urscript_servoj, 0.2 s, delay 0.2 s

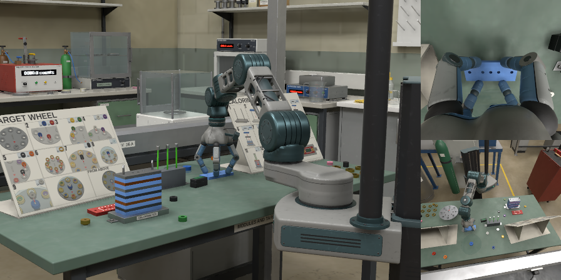R joints 37 13 45 74 0 61 -65, 498 -468 884, 0 0 -100, 97 26 0, 60, tips 0 -40 157, 39 0 156, 0 39 156, -39 0 156. Torso joints 581. Base. Camera -112 1550 1342, 30 -94 -16, -95 -30 1
servoj([0.6486, 0.2277, 0.7833, 1.2947, 0.0017, 1.0645, -1.1387])
rq_move(160)
set_thumb([0.000, -0.040, 0.157])
set_index([0.039, 0.000, 0.156])
set_middle([0.000, 0.039, 0.156])
set_ring([-0.039, 0.000, 0.156])
set_torso([0.581])
set_base([0.000, 0.000, 0.0000])

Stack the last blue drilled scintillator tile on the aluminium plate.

servoj([0.6269, 0.2508, 0.6389, 1.4224, 0.0020, 1.0811, -1.1402])
rq_move(184)
set_thumb([0.000, -0.029, 0.153])
set_index([0.023, 0.000, 0.151])
set_middle([0.000, 0.022, 0.152])
set_ring([-0.022, 0.000, 0.151])
set_base([0.000, 0.000, 0.0001])
